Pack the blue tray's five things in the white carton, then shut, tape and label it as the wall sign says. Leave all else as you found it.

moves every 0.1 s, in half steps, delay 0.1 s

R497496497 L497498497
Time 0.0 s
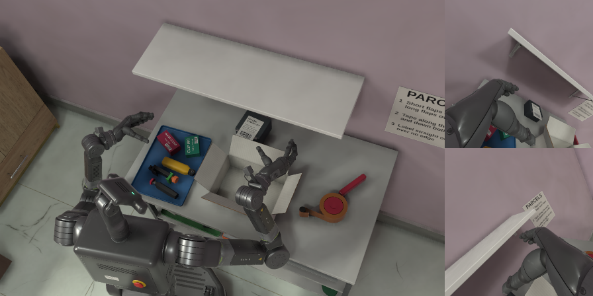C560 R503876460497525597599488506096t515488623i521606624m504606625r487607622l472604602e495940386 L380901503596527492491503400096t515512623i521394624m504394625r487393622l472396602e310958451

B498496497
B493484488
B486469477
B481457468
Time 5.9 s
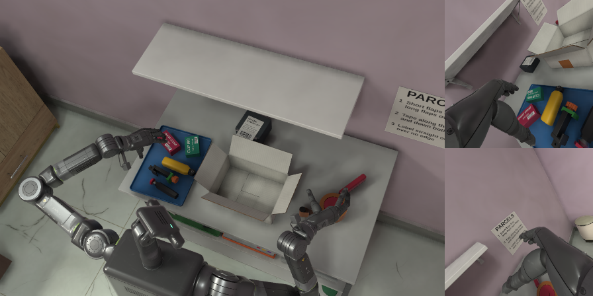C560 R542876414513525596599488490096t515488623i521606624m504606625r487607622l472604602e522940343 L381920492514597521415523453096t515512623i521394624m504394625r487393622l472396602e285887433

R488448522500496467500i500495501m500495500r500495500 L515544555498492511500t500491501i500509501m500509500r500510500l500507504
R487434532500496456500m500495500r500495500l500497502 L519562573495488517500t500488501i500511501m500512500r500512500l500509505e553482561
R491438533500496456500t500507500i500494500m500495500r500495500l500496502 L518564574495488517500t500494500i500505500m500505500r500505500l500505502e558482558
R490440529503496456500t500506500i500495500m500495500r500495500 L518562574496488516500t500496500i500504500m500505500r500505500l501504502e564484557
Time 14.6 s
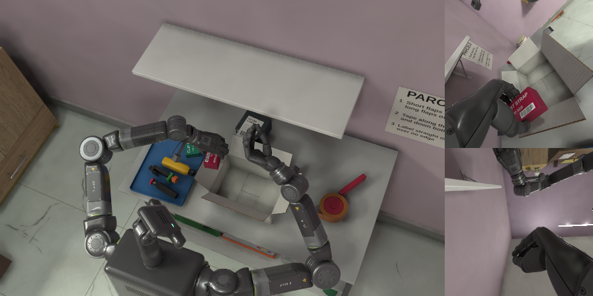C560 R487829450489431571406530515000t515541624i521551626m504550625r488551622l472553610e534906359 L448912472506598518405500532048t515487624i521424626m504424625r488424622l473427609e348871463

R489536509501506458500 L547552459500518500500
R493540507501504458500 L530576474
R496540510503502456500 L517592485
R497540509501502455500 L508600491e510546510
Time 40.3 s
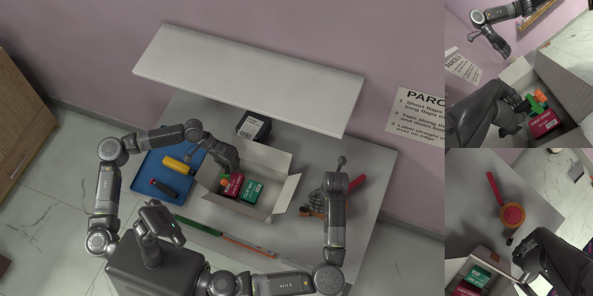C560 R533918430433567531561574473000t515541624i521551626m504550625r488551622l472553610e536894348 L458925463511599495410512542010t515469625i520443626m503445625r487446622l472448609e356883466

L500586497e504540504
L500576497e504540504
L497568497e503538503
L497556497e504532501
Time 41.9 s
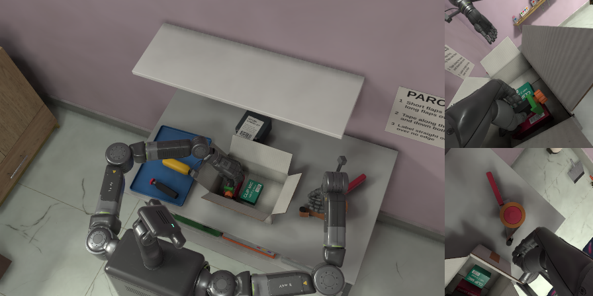C560 R533918430433567531561574473000t515541624i521551626m504550625r488551622l472553610e536894348 L459949463511599495410512541010t514469625i520443625m504445625r487446622l472448609e357893466

Lt498486496i500507498m500505498
Lt499495499i500502499m500502499r500501500
Lt500501500i500499500m500499500r500499500l500499500
Lt500501500i500498500m500498500r500498500l500498500
Lt500501500i500498500m500498500r500497500l500497500
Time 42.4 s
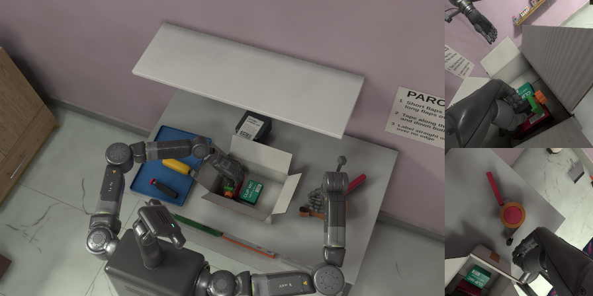C560 R533918430433567531561574473000t515541624i521551626m504550625r488551622l472553610e536894348 L459949463511599495410512541014t515471625i521442626m504443626r487445623l472448609e357893466

Lt500502500i500498500m500498500r500497500l500497500
Lt500505499i500494500m500493500r500493500l500494500
Lt500508499i500489500m500488500r501490499l500485501
Lt500512500i500484500m500484500r501487499l500479501
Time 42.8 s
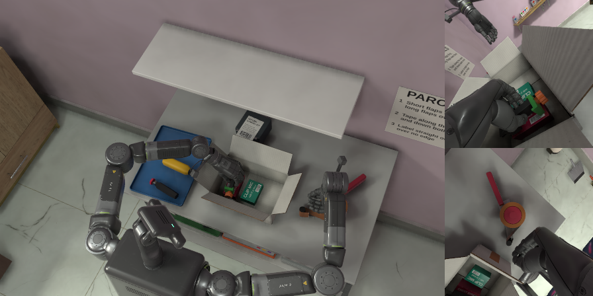C560 R533918430433567531561574473000t515541624i521551626m504550625r488551622l472553610e536894348 L459948463511599495410512541025t514476624i521436626m504437626r487438622l472440609e357893466

Lt500515500i500482500m501486500r501485500l499480501
Lt501514500i500484500m500485500r500481500l499481500
Lt501507500m500489500l501488499
Ll501493499
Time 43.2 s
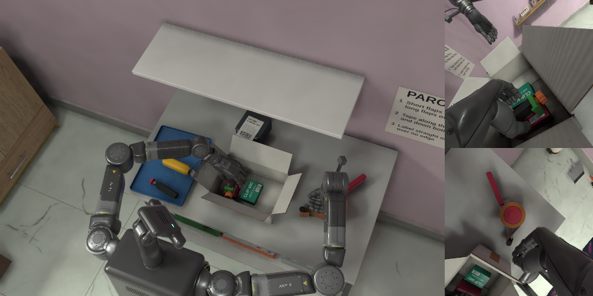C560 R533918430433567531561574473000t515541624i521551626m504550625r488551622l472553610e536894348 L459949463511599495410512541059t515491625i521416626m504418626r488417622l471415610e357893466

Li500499500
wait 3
L499496499
L499494499
L499488499
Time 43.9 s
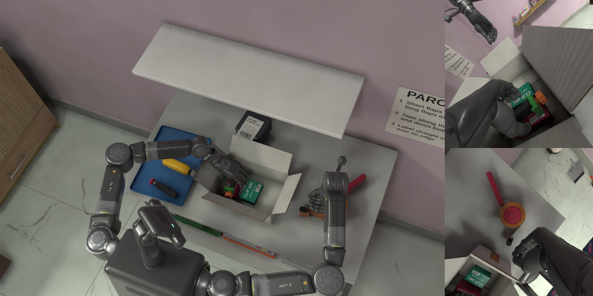C560 R533918430433567531561574473000t515541624i521551626m504550625r488551622l472553610e536894348 L459948463511599495410512541061t515491625i521415626m504416626r488415622l472413609e357893466

L496478499
L497446497
L499412499e500456497
L501384499e503440494
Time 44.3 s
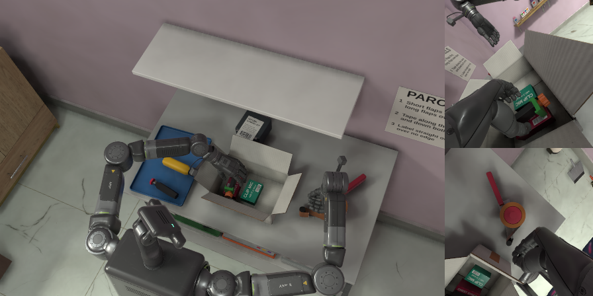C560 R533918430433567531561574473000t515541624i521551626m504550625r488551622l472553610e536894348 L459940463511599495410512541061t515491625i521415626m504416626r488415622l472413609e356889466

L500376497e503438491
L494380500e501442490
L480396506501494499500e484448491
L454426517503474497500e443452491
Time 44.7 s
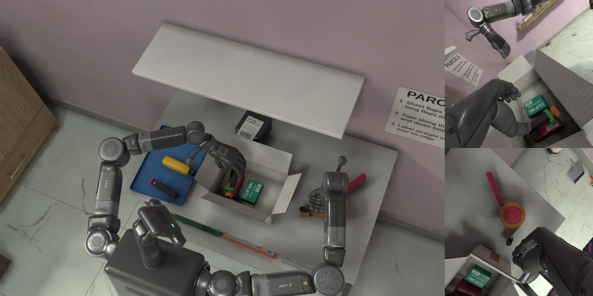C560 R533918430433567531561574473000t515541624i521551626m504550625r488551622l472553610e536894348 L458918463511599495409512541061t515491625i521415626m504416626r488415622l472413609e356877465

L427456528505452494500e406450486
L408480537507438493500e380450476
L399490540508434491500e380448464
L397498540508434491500e388450456
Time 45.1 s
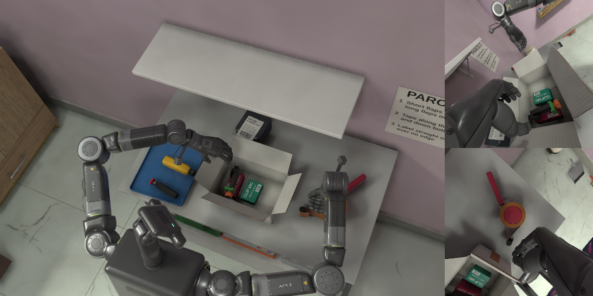C560 R533918430433567531561574473000t515541624i521551626m504550625r488551622l472553610e536894348 L443912470516599505401515507061t515491625i521415626m504416626r488415622l472413609e335868460

L397500540507436493500e399454450
L398500542507436493500
L399502540507436493500
L406514538507436493500
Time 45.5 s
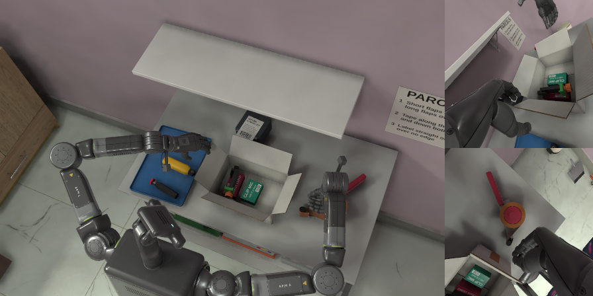C560 R533918430433567531561574473000t515541624i521551626m504550625r488551622l472553610e536894349 L424913479517597516408521467061t515491625i521415626m504416626r488415622l472413609e316861451

L413528537507438493500
L426550532505444494500
L436568528507452496500
L446586523507456496500e488546513
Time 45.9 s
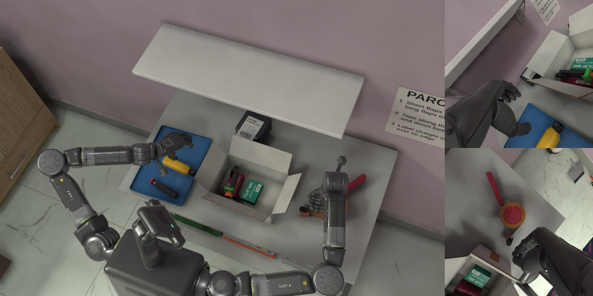C560 R533918430433567531561574473000t515541624i521551626m504550625r488551622l472553610e536894349 L409921485513596526427527437061t515491625i521415626m504416626r488415622l472413609e308866448

L453596521507458496500
L457600517504460496500
L460596517504462496500
L469572512504472496500
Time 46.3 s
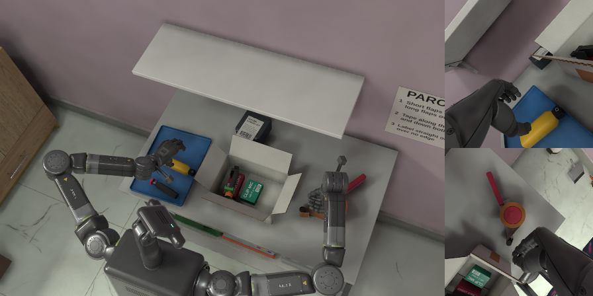C560 R533918430433567531561574473000t515541624i521551626m504550625r488551622l472553610e536894349 L401940490508595531447531421061t515491625i521415626m504416626r488415622l472413609e308877452

L480542506504482498500
L490514502
hold
L499498499500500500500
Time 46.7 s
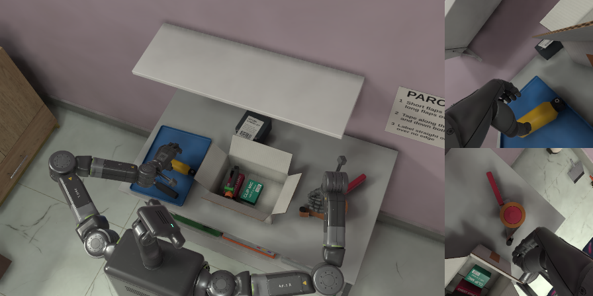C560 R533918430433567531561574473000t515541624i521551626m504550625r488551622l472553610e536894348 L398946491506594533454532417061t515491625i521415626m504416626r488415622l472413609e309881454

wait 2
L499522504500504500500t500496500i500504500m500505500r500505500l500505500e500506503
L499548504500508500500e503528506
L499564504t500496500i500504500m500505500r500505500l500505500e503548508
L497560500t500496500i500504500m500506500r500505500l500505500
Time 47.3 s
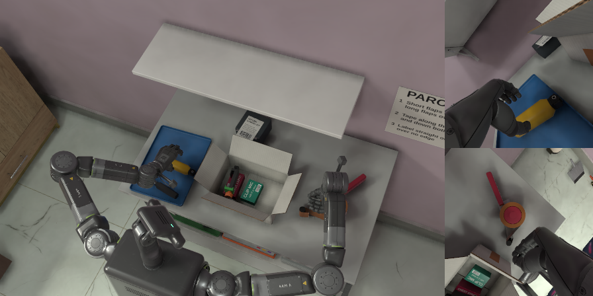C560 R533918430433567531561574473000t515541624i521551626m504550625r488551622l472553610e536894348 L399953491507594533451532419053t515488625i521419626m504420626r488420622l472418609e309885455

L497546500i500505500m500506500r500505500l500505500
L499530499t500496500i500505500m500506500r500505500l500505500
L499514499t499496500i500506500m500506500r500505500l500505500
Lt499496500i500506500m500506500r500505500l500505500
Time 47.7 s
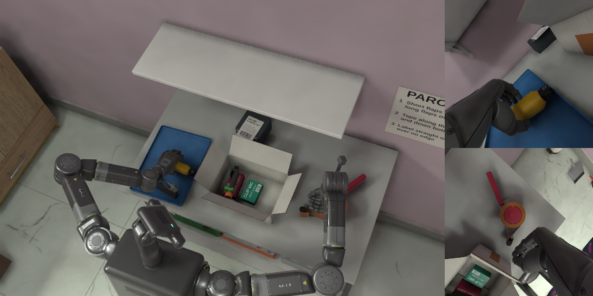C560 R533918430433567531561574473000t515541624i521551626m504550625r488551622l472553610e536894348 L399960492507594533451532419042t515483625i521425626m504427626r488425622l472424609e310890456

Lt500495500i500506500m500506500r500505500l500505500
Lt500499500i500506500m500501500r500505500l500505500
Li500506500m500500499r500505500l500505500
Lt500492499i500504499m500504499r500506500l500506500
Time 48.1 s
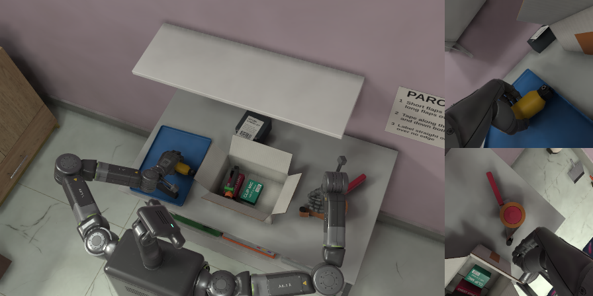C560 R533918430433567531561574473000t515541624i521551626m504550625r488551622l472553610e536894348 L399960492507594533451532419038t515483625i521430626m504430626r488431622l472430609e310890456

Lt501484497i500505498m500506498r500502499
Lt501478495i500507497m500506498r500502499
Li500508498r500503499
L499494499i500509498m501506498r500502500l500501500
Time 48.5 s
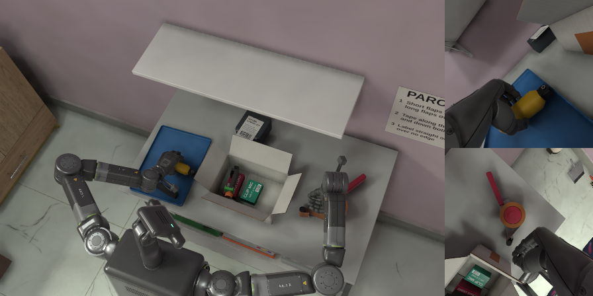C560 R533918430433567531561574473000t515541624i521551626m504550625r488551622l472553610e536894349 L398960492507594533451532419035t516481624i521430625m503431625r488432622l472435609e310890456

L499470499t500481496i500510498m501507498
L499444499r500503499
L501420499500508500500e482458484
L504412496500516500500e477452478
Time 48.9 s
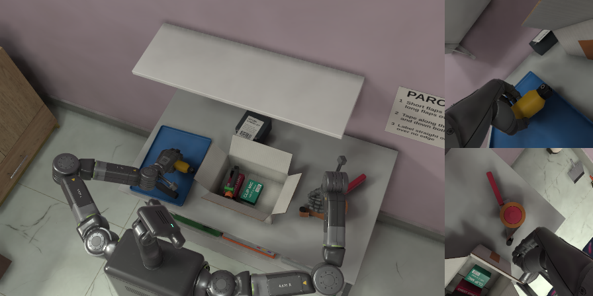C560 R533918430433567531561574473000t515541624i521551626m504550625r488551622l472553610e536894348 L399952491508594533450532420035t516481624i521431625m504431625r487432622l472435609e308886454

L511400494500530500500e468448470
Re500498503 L515396492499542501500e466448463
L520388491499548501500e468442461
L518388490500550503500e475450465
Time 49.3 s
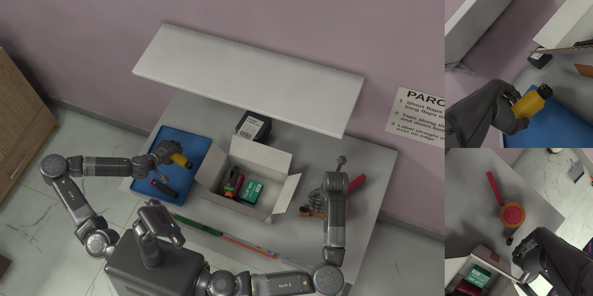C560 R533918430433567531561574473000t515541624i521551626m504550625r488551622l472553610e536894349 L402933490514594530432531434035t516481624i521431625m504431625r487432621l472435609e302876448

L520386491500550503500e486458474
L518390492499548501500e492470482
L514418494500536500500e497486492
L508452494500522500500e499498499
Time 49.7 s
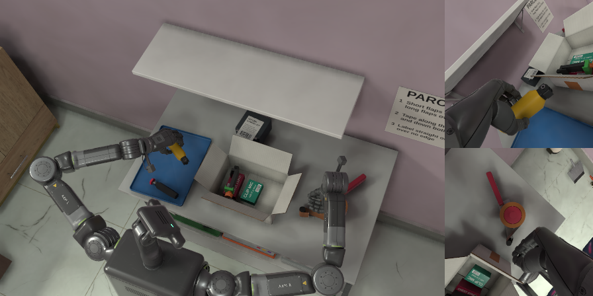C560 R533918430433567531561574473000t515541624i521551626m504550625r488551622l472553610e536894348 L406913489521595525415530457035t516481624i521431625m504431625r487432621l472435609e299870444

L501482496500510500500e500508503
Le499506501
L497498497
hold
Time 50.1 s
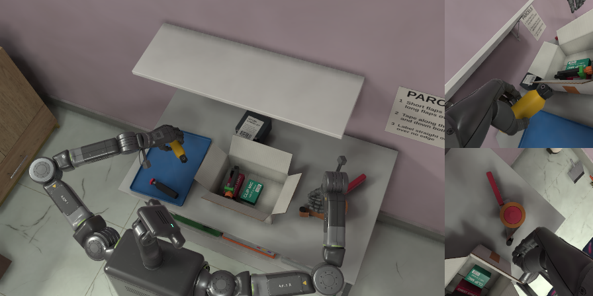C560 R533918430433567531561574473000t515541624i521551626m504550625r488551622l472553610e536894348 L406911488522595523413530460035t516481624i521431625m504431625r487432621l472435609e299871444

hold
hold
hold
L499500499t499481496
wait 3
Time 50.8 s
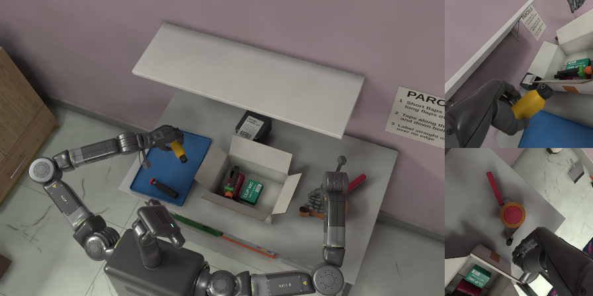C560 R533918430433567531561574473000t515541624i521551626m504550625r488551622l472553610e536894348 L406911488522595524413530460035t516481625i521431625m504431625r487432621l472435609e299871444

L538498480499512501500
L577498465499524501500
L607498453500532503500e581470545
L610498455501534501500e586470542
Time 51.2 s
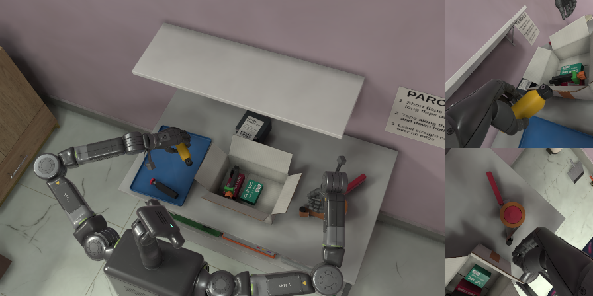C560 R533918430433567531561574472000t515541624i521551626m504550625r488551622l472553610e536894348 L418911483524595520409529471035t516481625i521431625m504431625r487432621l472435609e308868449

L609496454500534500500
L606496454500534500500
L605498453500532500500
L606498454500532500500e596508535
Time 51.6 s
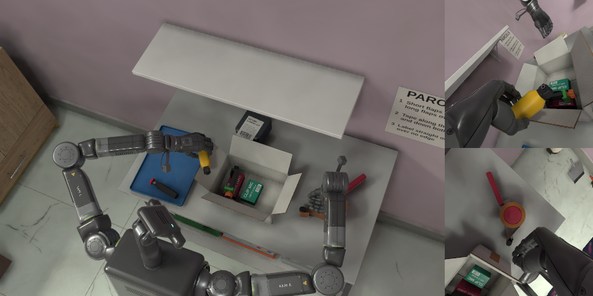C560 R533918430433567531561574473000t515541624i521551626m504550625r488551622l472553610e536894348 L439911474527595515404528493035t516481625i521431625m504431625r487432621l472435609e326865457

L606496454499532501500e603512531
L606496454499534501500e606522528
L606496454500534500500t498481496r501502499e605530522
L605496456500534500500e611536516
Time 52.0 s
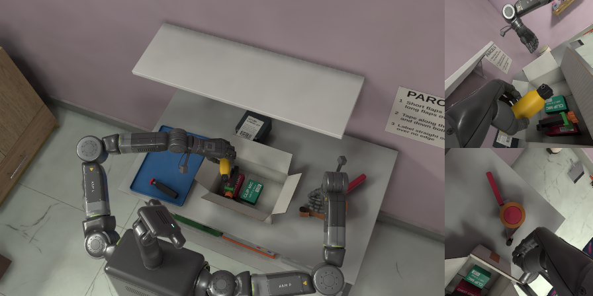C560 R533919430433567531561574472000t515541624i521551626m504550625r488551622l472553610e536894348 L460911465528596508404526513035t515481625i521431625m504431625r487432621l472435609e346869462

L606496454500532500500e616536508
L605500453500532500500e623542500
L598508457500532500500e617544492
L587516463500532500500e607548485
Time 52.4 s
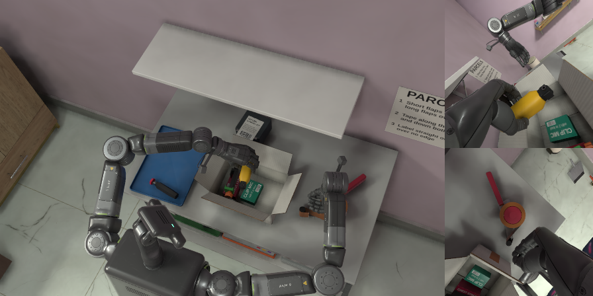C560 R533919430433567531561574472000t515541624i521551626m504550625r488551622l472553610e536894348 L480912456528596501409526534035t514481625i521431625m504431625r488431621l472435609e368876462

L567538470500522500500e583546485
L549558477499512499500e558546488
L526582486e532548495
L514596491
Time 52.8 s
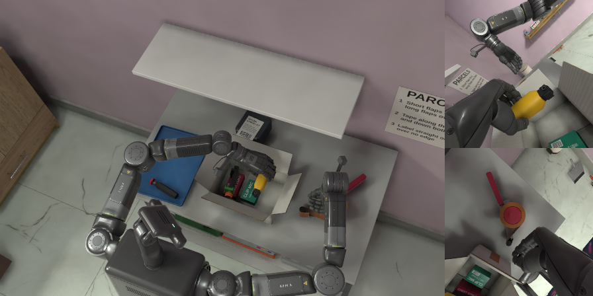C560 R533918430433567531561574473000t515541624i521551626m504550625r488551622l472553610e536894348 L491922452527596498414526543035t514481625i521431625m504431625r488431621l472435609e381885460

L507600496
L504600496
L503592497e510552498
L500586497
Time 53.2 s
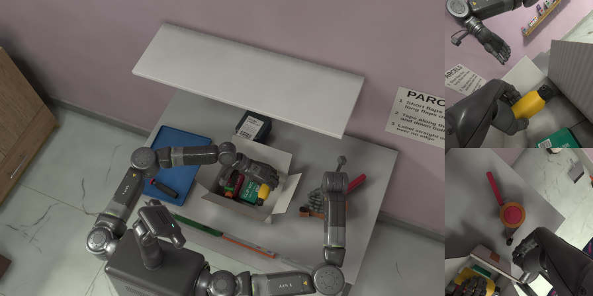C560 R533919430433567531561574473000t515541624i521551626m504550625r488551622l472553610e536894348 L493942451528596497414526543035t514481625i521431625m504431625r488431621l472435609e382896460

L499576499t500481496i499508498m500507498r500502500
L499568499
L497556497
L497544497
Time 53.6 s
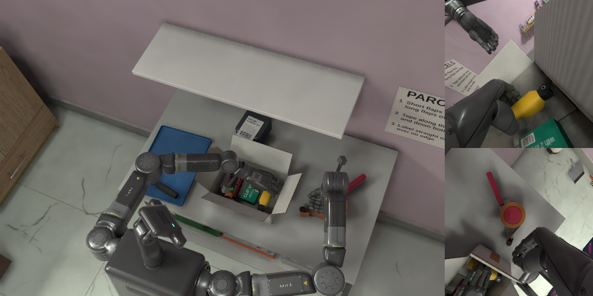C560 R533918430433567531561574473000t515541624i521551626m504550625r488551622l472553610e536894348 L493956451528596497414526543035t515481625i520431625m504431625r488431622l472435609e383905459

L497524500
hold
hold
hold
hold
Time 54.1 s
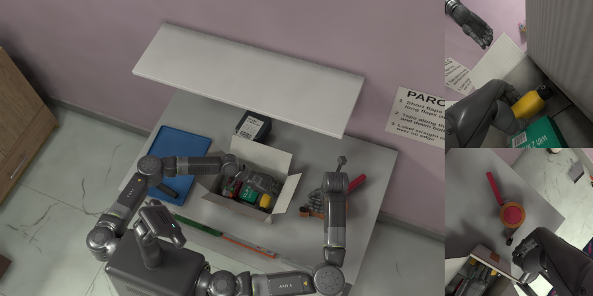C560 R533918430433567531561574473000t515541624i521551626m504550625r488551622l472553610e536894348 L493959451528596498414526543035t515481625i520431625m504431625r488431622l472435609e383907459

hold
hold
L497496500
hold
Lt501481496
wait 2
Lt500490498i500504499m500504499r500501500
L497496497t499500500i500501500m500501500r500499500
Lt500501500i500499500m500499500l500499500
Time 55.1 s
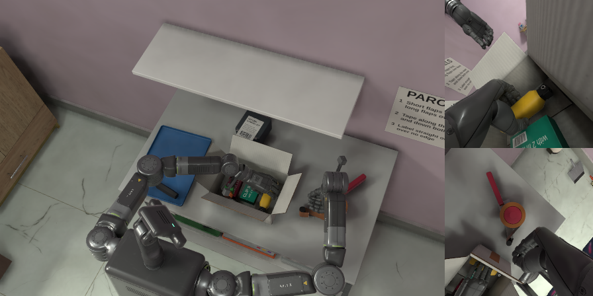C560 R533918430433567531561574473000t515541624i521551626m504550625r488551622l472553610e536894348 L493959451528596498414526543037t515482625i520430625m504431626r488431622l472435609e383907459

Lt500501500i500498500m500498500r500498500l500498500
Lt500501500i500497500m500497500r500497500l500497500
Lt500503500i500497500m500497500r500497500l500496500
Lt500508500i500492500m500491500r500490500l500488500
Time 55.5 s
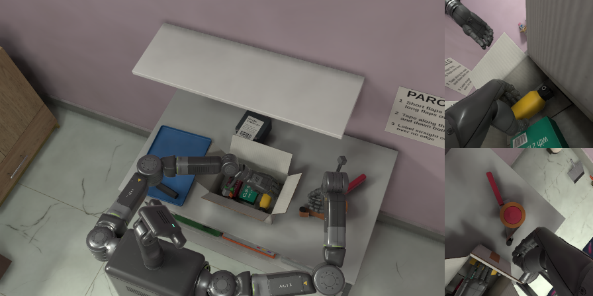C560 R533918430433567531561574473000t515541624i521551626m504550625r488551622l472553610e536894348 L493959451528596498414526543041t515483625i520427625m504428626r488428622l472432609e383907459

Ll500487500
Ll501489500
Lt501503499l501494500
Li501499500
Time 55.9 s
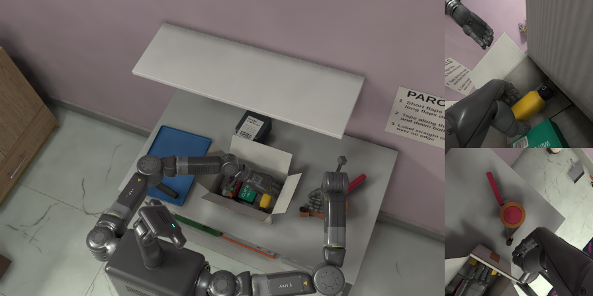C560 R533918430433567531561574473000t515541624i521551626m504550625r488551622l472553610e536894348 L493959451528596498414526543054t515490624i520421625m504421626r488419622l473418609e383907459

hold
Lt501501500m500499499
L497496500t501500500
L497492500m500498499
L499486499
L494464500t500499500e497472503
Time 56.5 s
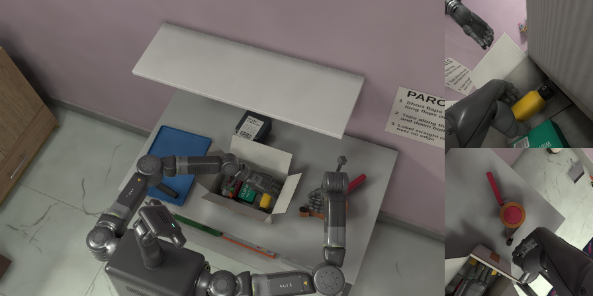C560 R533918430433567531561574473000t515541624i521551626m504550625r488551622l472553610e536894348 L493958451528596498413526543055t516490624i521420625m504420625r488419622l473418609e383907459

L486430503t499497500
L475400509m501499501
L464386513m500500501
L461380515m500501501e466432512
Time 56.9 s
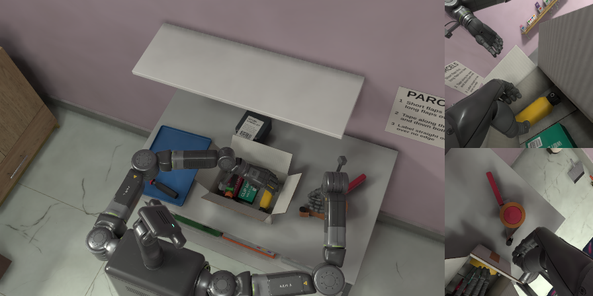C560 R533918430433567531561574473000t515541624i521551626m504550625r488551622l472553610e536894348 L489942452528596498414526543053t515487624i521420625m504419625r488419622l473418609e378897462

L469374512m500501500e476428505
L473378508e480432501
L469390504500498500500
L445416506499490501500
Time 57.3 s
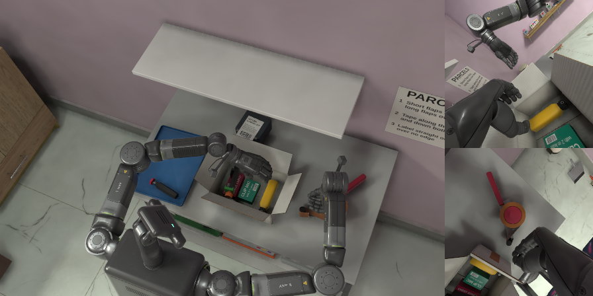C560 R533919430433567531561574473000t515541624i521551626m504550625r488551622l472553610e536894348 L484920455528596498413526543052t515487624i521420625m504420625r488419622l473418609e373883463

L421442508496474504500
L397468510496462507500e398430500
L381484510495456509500e382426491
L374494508493456507500e379430480
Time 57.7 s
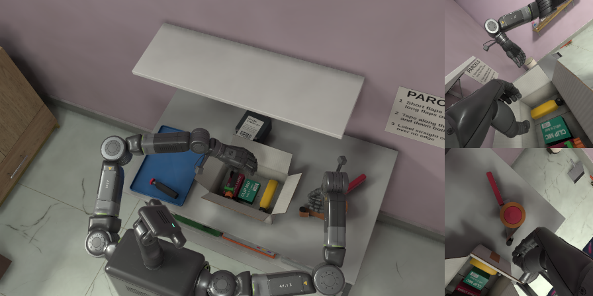C560 R533918430433567531561574473000t515541624i521551626m504550625r488551622l472553610e536894348 L466912457524597502405523523052t515487624i521420625m504420625r488419622l473418609e354871463

L373498510493456507500e383436470
L373500510493456507500e387446463
L373498510492456509500e391454455
L373498510492456509500e395466451
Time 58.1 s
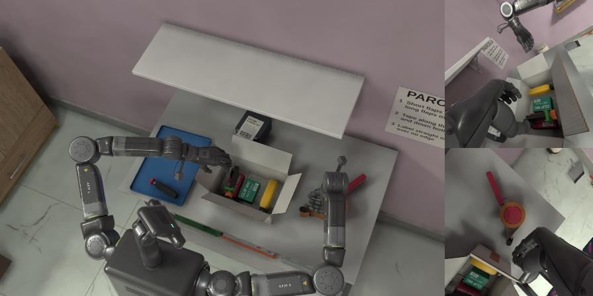C560 R533919430433567531561574472000t515541624i521551626m504550625r488551622l472553610e536894348 L442912459520598504402520494052t515487624i521420625m504420625r488419622l473418609e331860456

L372498511493456510500e395478448
L373500510495456509500e398494448
L374500511495456509500e402504447
L380510511493458510500e412516451
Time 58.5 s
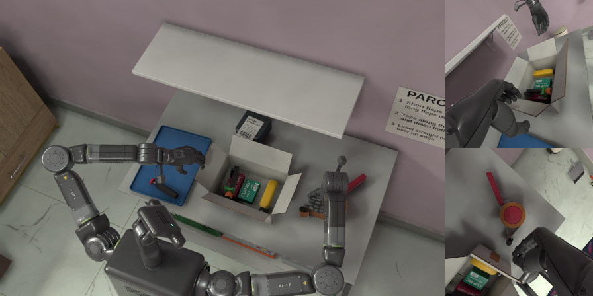C560 R533918430433567531561574473000t515541624i521551626m504550625r488551622l472553610e536894348 L418912462514599505407514465052t515487624i521420625m504420625r488419622l473418610e311858446

L393526512493458510500e424536464
L408548510493460510500e440552479
L424568511495462509500e456552489
L435586508495464509500
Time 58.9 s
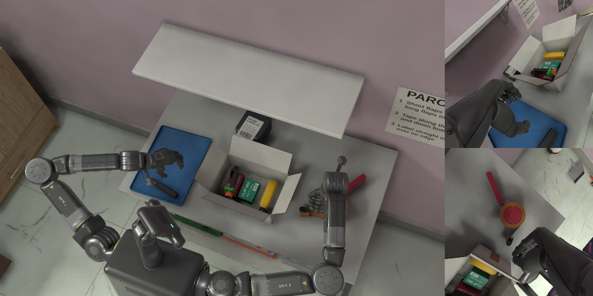C560 R533918430433567531561574473000t515541624i521551626m504550625r488551622l472553610e536894349 L400921464507600503419508441052t515487624i521420625m504420625r488419622l473418610e298866441

L444594507496464507500e477556504
L446600505496464507500
L446602505496464507500
L455584504497472506500e487554505
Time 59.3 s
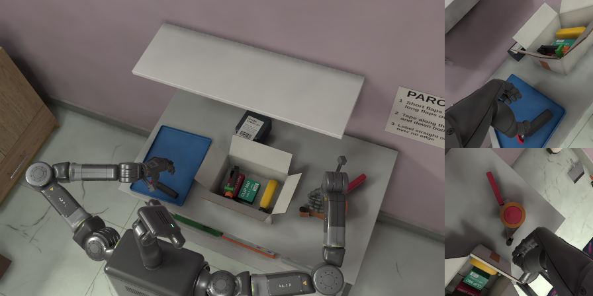C560 R533918430433567531561574473000t515541624i521551626m504550625r488551622l472553610e536894349 L389940465502600501435502424052t515487624i521420625m504420625r488419622l473418610e294877441

L470554502497480503500
L484526502499490501500
hold
hold
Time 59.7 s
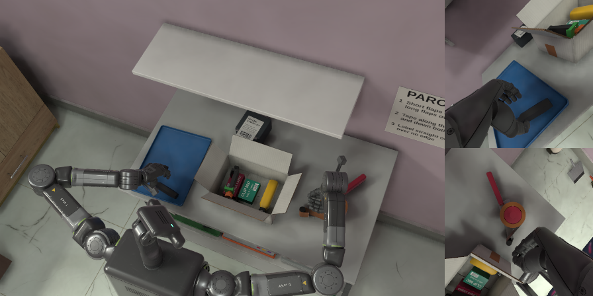C560 R533918430433567531561574473000t515541624i521551626m504550625r488551622l472553610e536894349 L385947466501600500443500418052t515487624i521420625m504420625r488419622l473418610e293882442

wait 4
L500498497
hold
hold
hold
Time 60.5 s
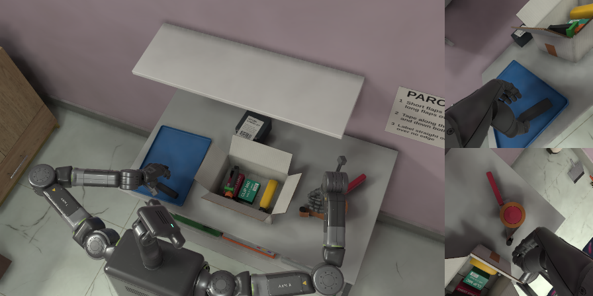C560 R533918430433567531561574473000t515541624i521551626m504550625r488551622l472553610e536894349 L386947466501600500442500418052t515487624i521420625m504420625r488419622l473418610e293882442

L500524500t500497501i500503500m500503500r500503500l500501500
L500548500500498500500t500495501i500505500m500505500r500505500l500504500
L499564499m500505500
L499558499t500495500i500505500m500505500r500505500l500503500e507536512
